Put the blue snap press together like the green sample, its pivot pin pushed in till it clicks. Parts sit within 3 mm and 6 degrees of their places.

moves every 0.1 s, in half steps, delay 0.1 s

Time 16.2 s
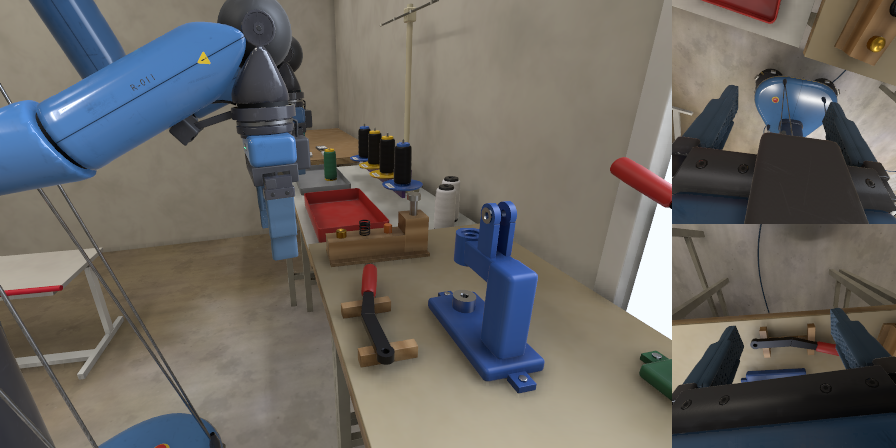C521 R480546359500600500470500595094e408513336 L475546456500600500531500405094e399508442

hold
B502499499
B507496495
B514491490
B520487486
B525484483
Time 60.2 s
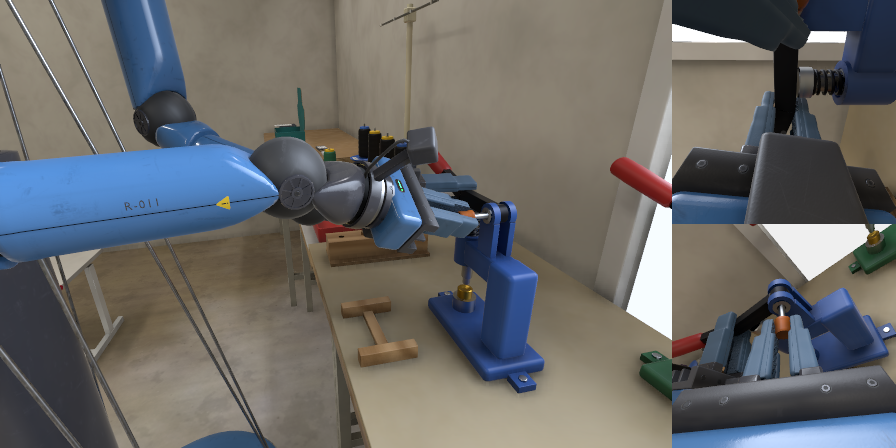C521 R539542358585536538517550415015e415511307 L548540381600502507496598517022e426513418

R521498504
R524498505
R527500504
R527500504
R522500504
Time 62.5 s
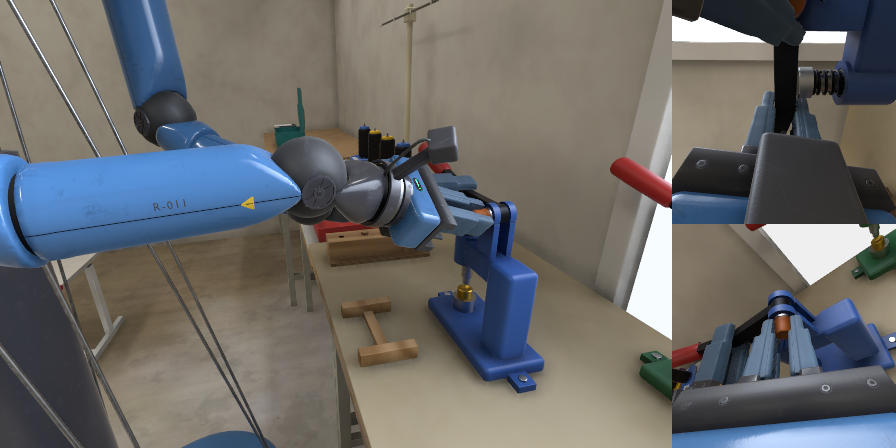C521 R543542359586536538517550415016e419512309 L548540381600503507496599517022e426513418

hold
hold
R496496498
R489492495
R476488490
R460482482
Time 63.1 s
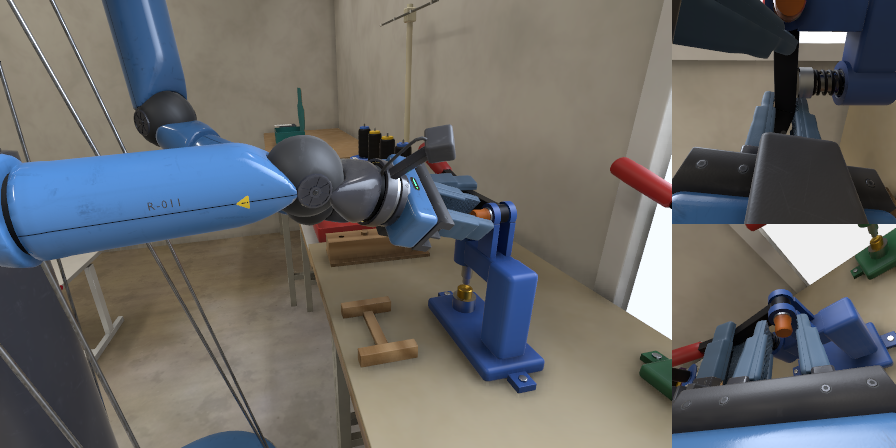C521 R542541358586536538517550415028e417511309 L548540381600503507496599517022e426513418

R447478476
R442476473
R449478477
R465484485
R481492493 L500498500500500500514
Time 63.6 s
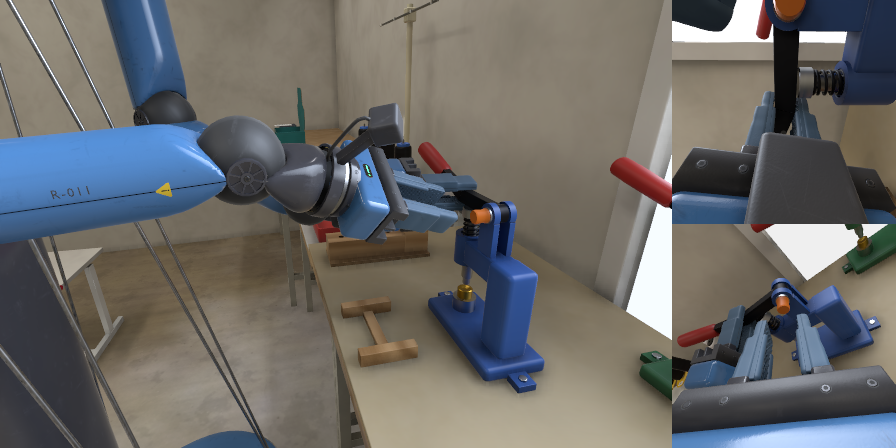C521 R529535352585536538517550415028e403507304 L548540381600503507496598517022e426513418

hold
R498500499
hold
hold
hold
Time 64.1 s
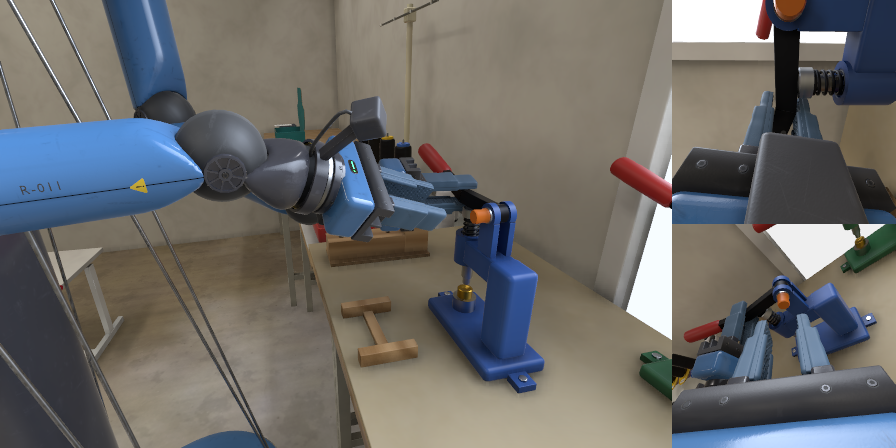C521 R526534351586536538517550415028e401506303 L548540381600503507496598517032e426513418

L495502502
L484500501
L468500497
L451498496
L435498497
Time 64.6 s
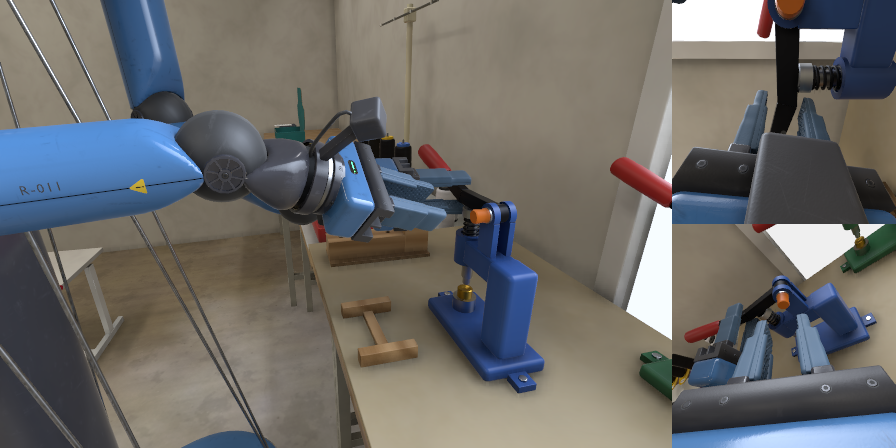C521 R526535351586536538517550415028e401506303 L544540381600503507496598517036e423513420

L424496496
L430498497
L450498497
L472498497
L489498499
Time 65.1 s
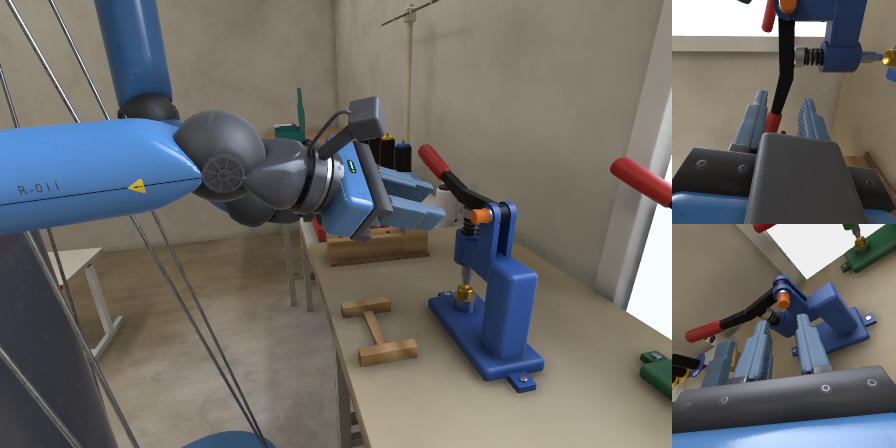C521 R526534351586535538517550415028e401506303 L527539380600503507496598517036e414513428

L498500499
hold
hold
hold
hold
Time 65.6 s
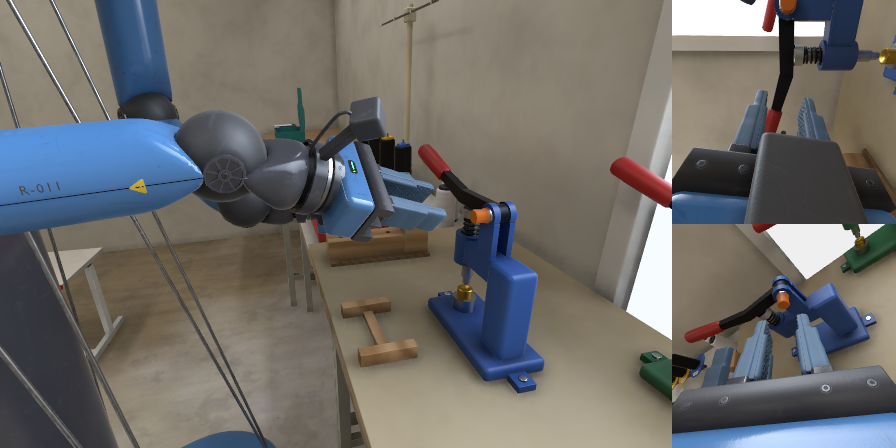C521 R526534351586536538517550415028e401506303 L526539379600503507496598517036e413513429

hold
hold
hold
hold
hold
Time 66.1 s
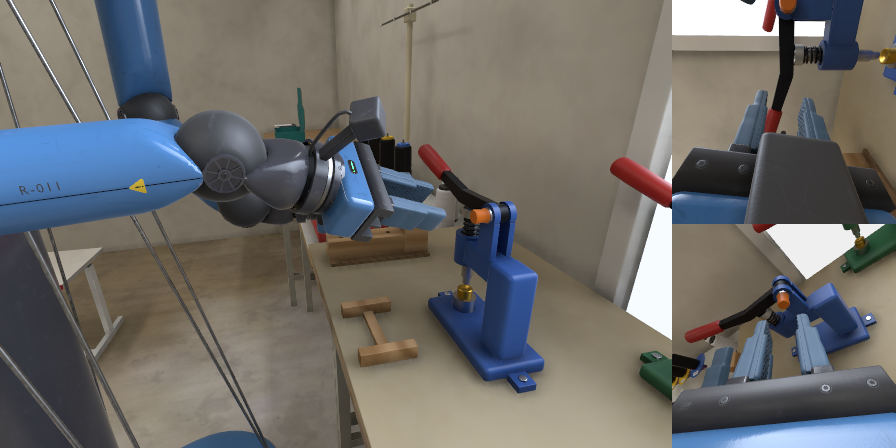C521 R526534351586536538517550415028e401506303 L526539379600503507496598517036e413513429

done
